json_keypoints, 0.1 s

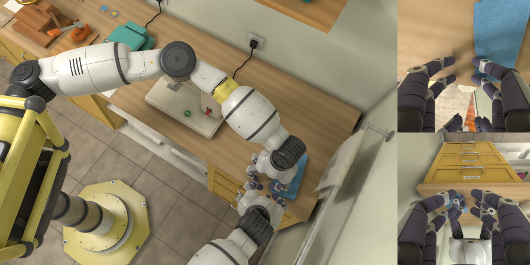R 885 144 903, 20 45 -87, -91 40 0, 39, tips 29 -32 235, 29 32 234, -29 32 235, -29 -32 234. L 902 259 826, -4 1 -100, 96 -29 -4, 46, tips 30 35 235, 29 -36 235, -29 -36 235, -29 36 234. Camera 694 -113 2112, -8 38 -92, 99 16 -2
{"right": {"points": [861.7, 89.6, 1006.9, 912.4, 132.1, 902.5, 858.5, 155.9, 902.6], "thumb": [29.3, -32.3, 234.6], "index": [29.5, 32.2, 234.4], "middle": [-29.5, 31.8, 234.8], "ring": [-29.5, -32.1, 234.3]}, "left": {"points": [906.9, 257.5, 946.0, 933.5, 249.3, 824.6, 870.2, 268.8, 827.6], "thumb": [29.6, 35.5, 234.7], "index": [29.5, -36.4, 234.5], "middle": [-29.5, -35.9, 234.6], "ring": [-29.5, 35.9, 234.1]}}

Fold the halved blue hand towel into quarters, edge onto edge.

{"right": {"points": [861.7, 89.6, 1006.9, 912.5, 132.1, 902.5, 858.4, 156.0, 902.7], "thumb": [29.4, -32.9, 234.3], "index": [29.5, 32.9, 234.7], "middle": [-29.5, 31.9, 234.8], "ring": [-29.5, -32.2, 234.2]}, "left": {"points": [908.0, 256.8, 945.9, 935.0, 248.6, 824.6, 871.5, 268.1, 827.4], "thumb": [29.6, 35.8, 234.9], "index": [29.5, -36.3, 234.5], "middle": [-29.5, -36.4, 234.8], "ring": [-29.5, 36.4, 234.7]}}
